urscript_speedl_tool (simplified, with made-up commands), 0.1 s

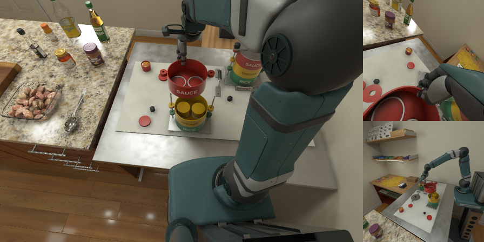R 5 477 513, -2 95 -30, -14 29 95, 0, tips 15 41 123, 24 51 124, 5 53 124. Base. Head -4 62. Camera 764, 0 88 47, 100 0 0

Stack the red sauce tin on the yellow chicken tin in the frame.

speedl(in_tool([-0.054, -0.081, 0.041, -0.19, 0.05, 0.05]), a=5)
rq_move(255)
set_thumb([0.000, 0.000, 0.000])
set_index([0.000, 0.000, 0.000])
set_middle([0.000, 0.000, 0.000])
set_base([0.000, 0.000, 0.00])
set_head([0.00, 0.00])
